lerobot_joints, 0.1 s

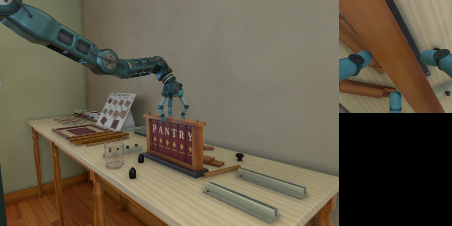R joints -52 58 40 -37 -82 -115, 502 426 214, -1 -2 -100, -97 25 0, 73, tips 0 -44 153, 40 23 152, -38 22 152. Torso joints 826. Base. Camera 600 -591 364, -11 99 -13, 99 11 -2
{"j1.pos": -51.6, "j2.pos": 58.0, "j3.pos": 39.8, "j4.pos": -36.8, "j5.pos": -81.9, "j6.pos": -114.6, "grip.pos": 49, "thumb_x.pos": 0.0, "thumb_y.pos": -43.7, "thumb_z.pos": 152.7, "index_x.pos": 39.7, "index_y.pos": 22.9, "index_z.pos": 152.4, "middle_x.pos": -38.3, "middle_y.pos": 22.1, "middle_z.pos": 152.4, "t1.pos": 826.4, "forward.pos": 0.0, "left.pos": 0.0, "turn_left.pos": 0.0}

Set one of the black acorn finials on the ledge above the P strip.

{"j1.pos": -51.7, "j2.pos": 58.0, "j3.pos": 42.9, "j4.pos": -36.6, "j5.pos": -84.8, "j6.pos": -116.4, "grip.pos": 47, "thumb_x.pos": 0.0, "thumb_y.pos": -41.2, "thumb_z.pos": 152.6, "index_x.pos": 36.8, "index_y.pos": 21.5, "index_z.pos": 152.3, "middle_x.pos": -36.1, "middle_y.pos": 20.7, "middle_z.pos": 152.5, "t1.pos": 826.4, "forward.pos": 0.2, "left.pos": 0.0, "turn_left.pos": 0.0}
